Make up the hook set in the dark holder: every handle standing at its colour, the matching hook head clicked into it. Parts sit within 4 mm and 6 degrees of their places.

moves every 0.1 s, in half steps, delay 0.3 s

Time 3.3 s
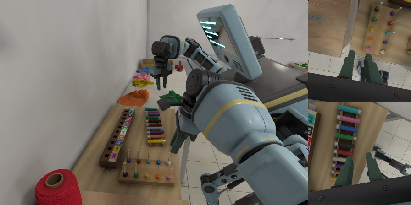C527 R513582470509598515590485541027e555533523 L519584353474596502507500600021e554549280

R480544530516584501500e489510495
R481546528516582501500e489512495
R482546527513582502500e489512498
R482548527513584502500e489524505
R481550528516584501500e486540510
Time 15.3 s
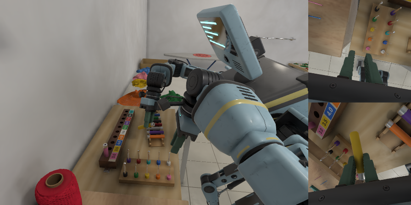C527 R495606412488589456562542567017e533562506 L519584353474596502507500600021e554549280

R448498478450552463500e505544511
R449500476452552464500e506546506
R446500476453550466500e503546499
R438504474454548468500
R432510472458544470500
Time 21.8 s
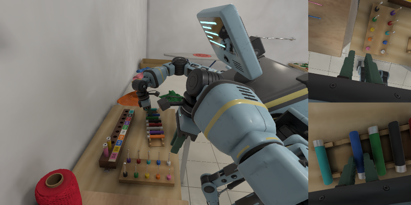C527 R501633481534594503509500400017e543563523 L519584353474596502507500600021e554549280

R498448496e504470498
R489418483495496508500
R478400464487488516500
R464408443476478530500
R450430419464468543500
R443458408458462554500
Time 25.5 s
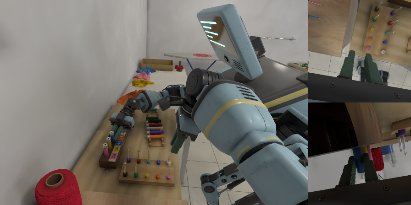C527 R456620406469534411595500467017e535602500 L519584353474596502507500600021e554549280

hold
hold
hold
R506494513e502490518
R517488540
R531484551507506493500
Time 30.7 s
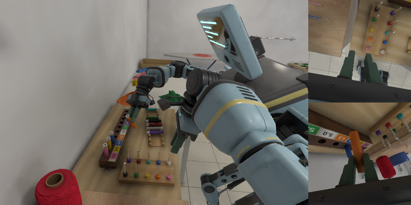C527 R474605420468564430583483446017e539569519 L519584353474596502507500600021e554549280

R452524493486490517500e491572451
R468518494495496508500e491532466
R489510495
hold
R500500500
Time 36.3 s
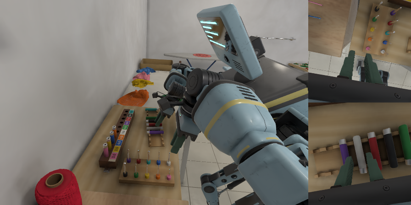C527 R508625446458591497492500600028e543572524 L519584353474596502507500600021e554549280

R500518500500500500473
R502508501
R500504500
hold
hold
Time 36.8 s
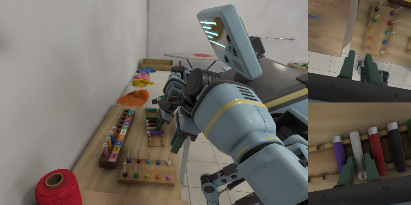C527 R508633446458591497492500600018e542576523 L519584353474596502507500600021e554549280

R500486500
R498456499
R488428497492510495500
R475410491476526482500
R467418488464538471500
R464438486455546466500
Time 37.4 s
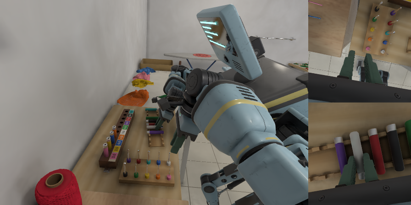C527 R508629446458591497492500600017e542574523 L519584353474597502507500600021e554549280

R459458482452550464500
R454468482450552463500e500512500
R453478481452550464500
R450482481452550464500
R448490480452552464500
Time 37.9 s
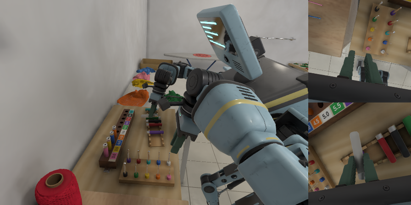C527 R499610442478595476531530590017e543570524 L519584353474596502507500600021e554549280

R446494481452552464500
R447498479452550464500
R446498481452552464500
R446498481452552464500
R446500481452552464500e506534499
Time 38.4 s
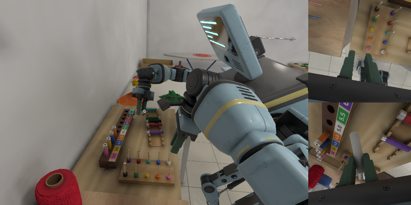C527 R485606437490581442580542544017e542578523 L519584353474596502507500600021e554549280

R438502478453550466500
R427506476454546468500
R432514477468534476500
R450522481484518487500
R472518489495506497500
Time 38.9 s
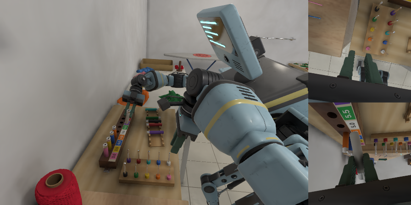C527 R469605432479552418598516485017e542588521 L519584353474596502507500600021e554549280

R489508495
R497502501500502500500
hold
hold
R503504499
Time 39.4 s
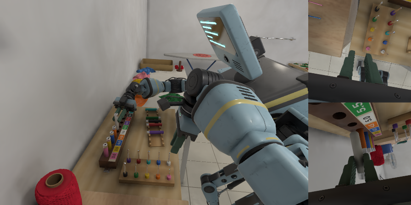C527 R457609428470542414595500468017e539594514 L519584353474596502507500600021e554549280

R503514499
R500518500
R500518500
R500518500
R500524500
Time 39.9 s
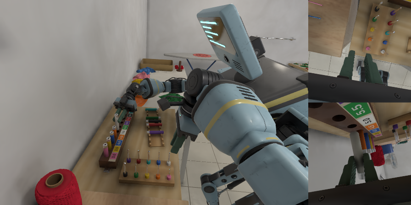C527 R458611428470542414594500467017e540595514 L519584353474596502507500600021e554549280

R500528500
R500530500
R500522500
R500516500
R500508500
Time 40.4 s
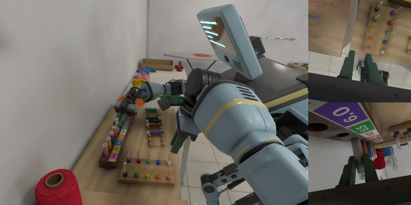C527 R458617428470542414594500467017e540598513 L519584353474596502507500600021e554549280

hold
hold
R500500500502498501511
hold
R500500500500500500500
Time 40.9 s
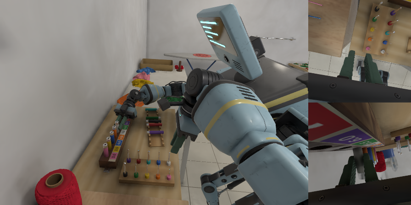C527 R457621428470542414594500467017e541600513 L519584353474596502507500600021e554549280

hold
R503498507
R512492529
R524486551502496504500
R543488566517482514500
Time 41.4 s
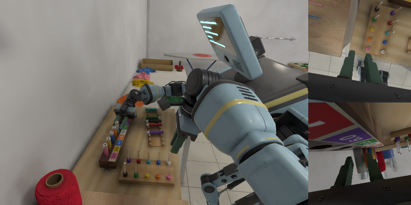C527 R457621428470542414595500467028e540600512 L519584353474596502507500600021e554549280

R559492567534466525500
R556496556543454533500
R549500542546448535500
R545502534548448536500
R543502533550450537500e502456516
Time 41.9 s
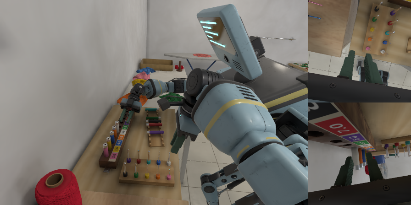C527 R466618441476550417597514481028e547596523 L519584353474596502507500600021e554549280

R543502536550448537500
R543500536548448536500
R542502535548450536500
R542502535548450536500
R542502535548450536500
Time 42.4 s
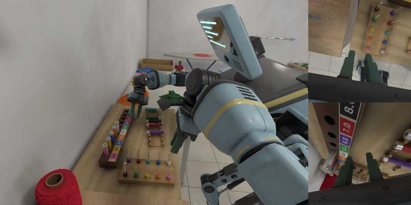C527 R479618451489578439582542539028e548586528 L519584353474596502507500600021e554549280

R540500534548450536500
R540502534548450536500
R542504535548450536500
R550506540545454534500
R555510543539460528500
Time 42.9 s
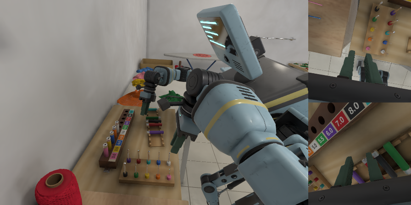C527 R491619461479594472535533587028e552579533 L519584353474596502507500600021e554549280

R545518537524474518500e546494532
R531522525510488507500
R516514513
hold
R499502497500500500500
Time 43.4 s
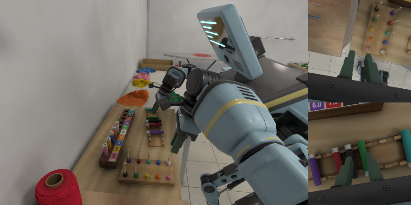C527 R504621472458591495493502600028e562576542 L519584353474596502507500600021e554549280

hold
R500500500
R500504500
R500518500500502500500
R501534498
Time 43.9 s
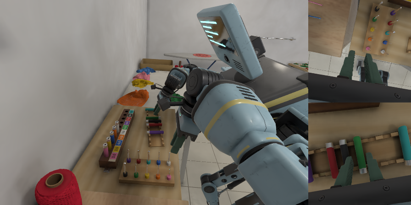C527 R506623473458591496491500600028e565576543 L519584353474597502507500600021e554549280

R501542498
R500538500
R500528500
R500514500500500500473
R500506500
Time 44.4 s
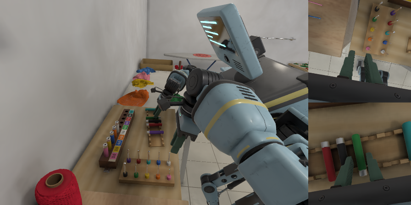C527 R506630473458591496492500600028e564579543 L519584353474596502507500600021e554549280

hold
hold
R500494500
R498468499
R492440497497504498500
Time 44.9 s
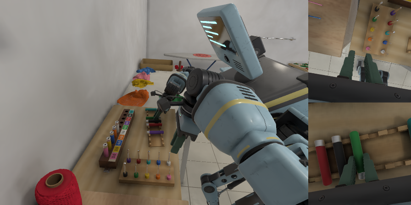C527 R506633473458591496492500600017e565581542 L519584353474596502507500600021e554549280

R482416488486518488500
R471408479472532477500
R465426472460542469500e468472479
R462448470454548465500e473484482
R459462468450550463500
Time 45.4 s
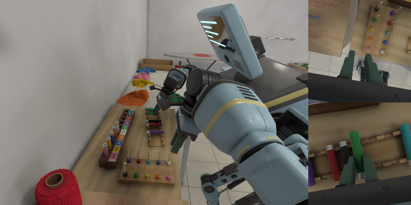C527 R504622472461592494498505600017e562577541 L519584353474596502507500600021e554549280

R457472464450552463500
R453482462450552463500
R452492464450552463500
R451496465452552464500
R450498463452552464500
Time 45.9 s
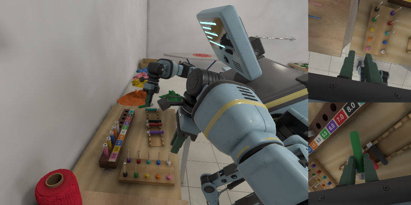C527 R493607463484593466547537580017e554574535 L519584353474596502507500600021e554549280

R449498461452552464500
R448498463452552464500e494532487
R449498464451552465500e495530489
R446500462451552465500e496534488
R439506455455548466500e485534476
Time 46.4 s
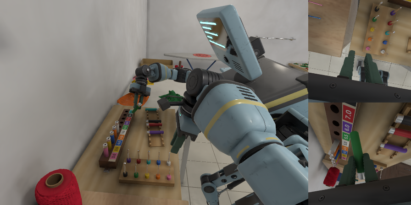C527 R479605453489573433589537526017e549582530 L519584353474596502507500600021e554549280

R434508452459540471500
R444520461476526482500
R464522474490512493500
R484514487
hold
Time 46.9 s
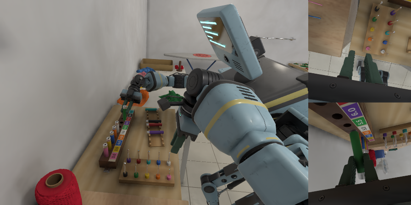C527 R463606441473545415596504472017e545590524 L519584353474596502507500600021e554549280

R500500500
hold
R500502500
R500510500
R499516497501500498500
R499518497
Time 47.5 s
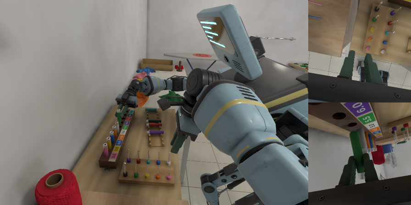C527 R458609438470542414594500467017e543593520 L519584353474596502507500600021e554549280

R500518500
R499522502
R500526500
R500530500
R500526500
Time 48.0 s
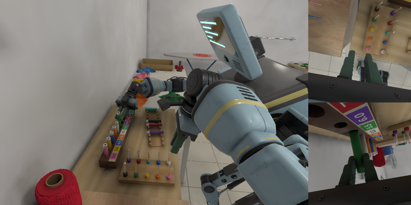C527 R458613438470543415594500467017e543595519 L519584353474596502507500600021e554549280

R500518500
R500512500
R500506500
hold
hold
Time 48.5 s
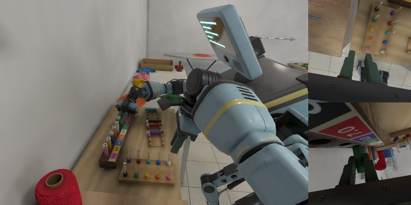C527 R458620438470543414594500467017e543598518 L519584353474596502507500600021e554549280

R500502500502500501511
hold
hold
hold
R504496505
R513490528
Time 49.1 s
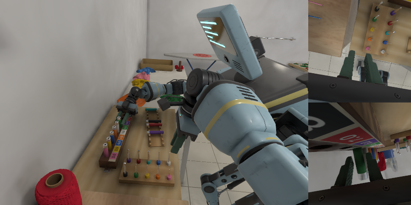C527 R458621438470543415594501467028e543598518 L519584353474596502507500600021e554549280

R525486545503502495500
R547488534515514481500
R565490514526524467500e523416553
R562496500532530459500e509400534
R549500494533532457500e489414505
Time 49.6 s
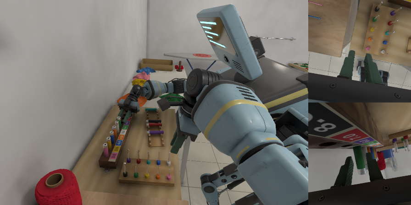C527 R461619443470544415594499466028e547597523 L519584353474596502507500600021e554549280

R544504491535534454500
R547500490537538450500
R550500490541542445500
R552502486543542445500
R554502487543542445500
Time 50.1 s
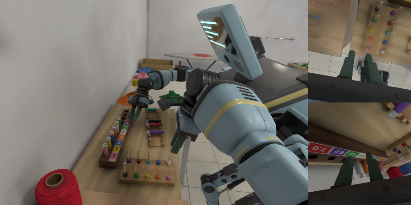C527 R476618443473576441577481439028e547575528 L519584353474597502507500600021e554549280

R554502487542542446500
R556504484541542448500
R561506483539540449500e467480419
R561512483534532455500
R549520487520518473500
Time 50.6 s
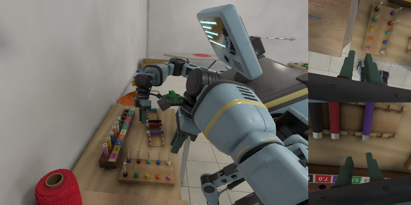C527 R491619440503598483536483408028e535561511 L519584353474596502507500600021e554549280

R534524491509508487500
R517512497503504495500
R506504499
hold
R500500500
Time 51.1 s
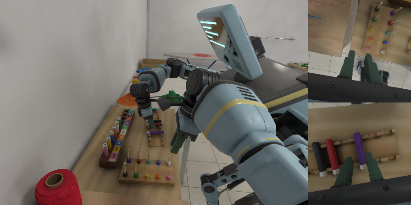C527 R504623437534594503509500400028e530560497 L519584353474596502507500600021e554549280

R498506499
R498522499
R497536501
R497542501499498502500
R500536500
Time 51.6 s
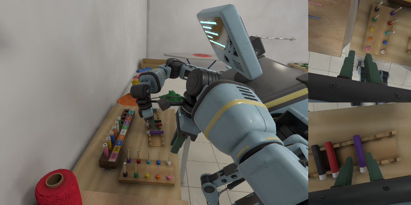C527 R505624436534594503508500400028e529560497 L519584353474596502507500600021e554549280

R503524499500500500500
R500512500500500500473
hold
hold
R500500500
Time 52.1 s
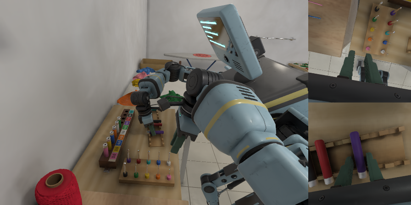C527 R505633436534594503509500400028e529565496 L519584353474596502507500600021e554549280

R500488500
R497460501
R489432502495496508500
R474412507481484526500
R462410511468472541500
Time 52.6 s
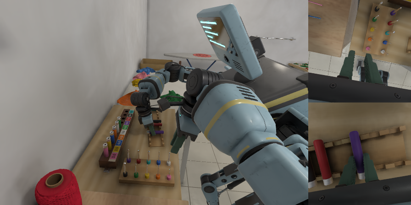C527 R505632436534594503509500400017e529565496 L519584353474596502507500600021e554549280

R453428512459464552500
R449450512454460556500e547502588
R441466514453458557500
R436476513454460559500
R435486515454460559500
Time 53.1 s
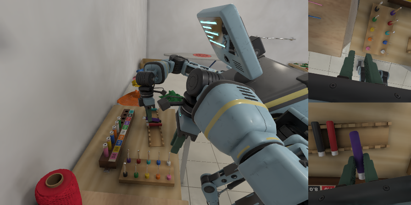C527 R497612438507599486530484406017e536556510 L519584353474596502507500600021e554549280

R437492516454460556500
R442496515458464549500
R447500515462470547500
R443502513466472545500
R437504516467472543500e499610476
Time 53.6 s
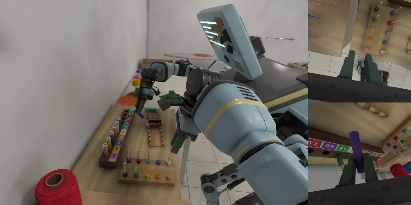C527 R480605442472576441574478436017e548570530 L519584353474596502507500600021e554549280

R439508517472474539500e488616453
R447524518481484526500e484584451
R462524511490492512500e484540463
R482512502e490514479
R496504499
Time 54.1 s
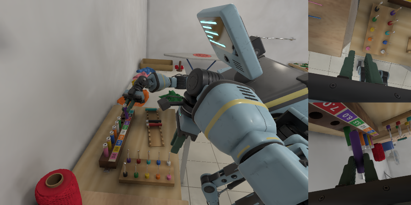C527 R464606447468539414593496464017e550596527 L519584353474596502507500600021e554549280

hold
hold
R498508499502500501500
R498518499
R499520497
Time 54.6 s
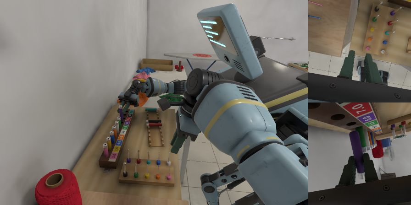C527 R459609448469533411595500467017e548601522 L519584353474596502507500600021e554549280

R500518500
R500520500
R500526500
R500530500
R500526500
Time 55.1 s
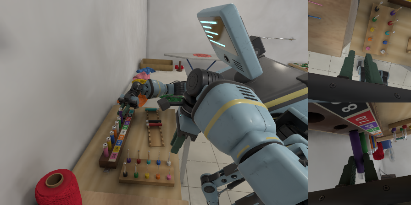C527 R459613448469534411595501467017e548603521 L519584353474596502507500600021e554549280

R500520500
R500514500
hold
hold
R500504500501500498511
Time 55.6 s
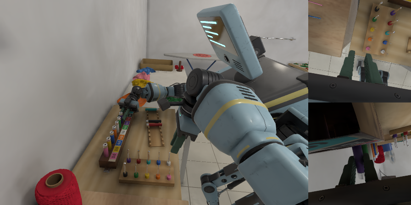C527 R459620448469534411595501467017e549606520 L519584353474596502507500600021e554549280

hold
hold
hold
R508494513
R519488536
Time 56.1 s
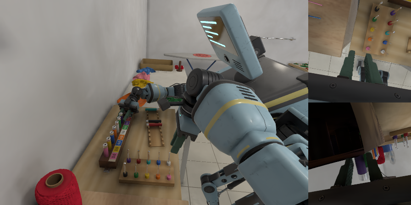C527 R459621448469534411594500467028e549606520 L519584353474596502507500600021e554549280

R534486546508508491500
R551488536523520472500
R560492518532526459500
R553498506534530455500
R545502501536532452500
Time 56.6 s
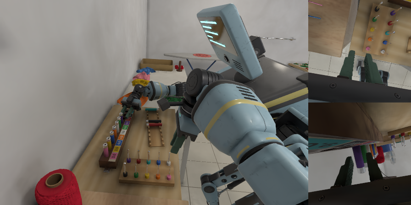C527 R463619454468537413594498465028e553604526 L519584353474597502507500600021e554549280

R544502498539536449500
R547502497542538444500
R550502497545540443500
R550502497545540443500
R551502495545540443500
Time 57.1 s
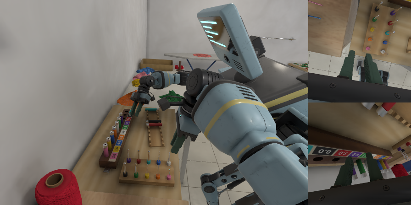C527 R477618457471576441574479436028e554585534 L519584353474597502507500600021e554549280

R554502495544540440500
R557504494542538444500
R559506494540536447500e461480439
R555516493530526462500
R542524494517514478500
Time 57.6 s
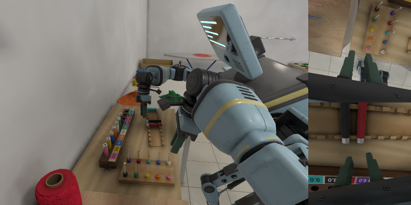C527 R491619456506599484531483407028e540573520 L519584353474596502507500600021e554549280

R527520496507506490500
R511508498
hold
hold
R496516502501500498500
